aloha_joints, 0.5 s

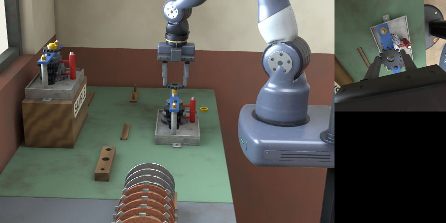R joints 27 22 110 0 47 64, 363 -152 154, 1 0 -100, -100 0 -1, 50. Torso joints 575. Camera 368 1437 669, 1 -93 -36, -100 -2 2
[0.464, 0.389, 1.929, -0.002, 0.815, 1.111, 0.46, 0.575]

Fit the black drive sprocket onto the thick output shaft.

[0.466, 0.414, 1.937, 0.000, 0.783, 1.083, 0.41, 0.575]
